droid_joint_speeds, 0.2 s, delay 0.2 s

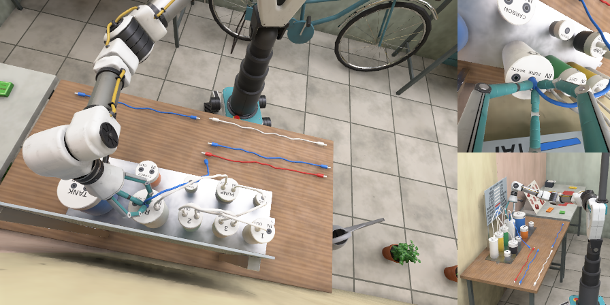R joints 62 51 -33 66 76 -99 -57, 666 -492 207, 19 32 -93, 45 81 37, 7, tips 0 -8 198, 9 9 199, -7 7 198. Torso joints 368. Base. Camera 808 -358 909, -36 17 -92, 13 98 13

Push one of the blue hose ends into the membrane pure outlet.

[0.01, 0.00, 0.00, -0.01, 0.00, 0.00, -0.01, 1.00, 0.000, 0.008, -0.001, -0.011, -0.009, -0.006, 0.016, -0.009, -0.006, 0.000, 0.000, 0.000, 0.00]
